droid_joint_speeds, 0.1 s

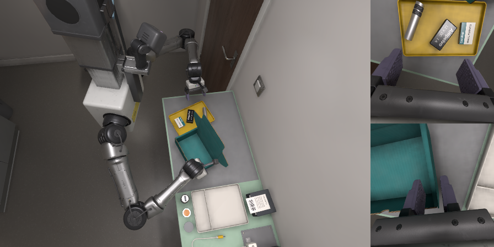R joints 50 61 -50 120 -111 77 15, 493 -276 107, 34 25 -90, 59 -81 0, 29. L joints 74 50 -66 133 -97 84 18, 404 139 183, 17 -33 -93, -89 -45 0, 94. Torso joints 483. Base. Camera 370 -533 1220, 0 42 -91, 99 13 6

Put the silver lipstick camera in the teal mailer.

[-0.18, -0.02, -0.07, -0.06, -0.16, -0.18, -0.03, 0.75, 0.00, 0.00, 0.00, 0.00, 0.00, 0.00, 0.00, 0.00, 0.000, 0.000, 0.000, 0.00]
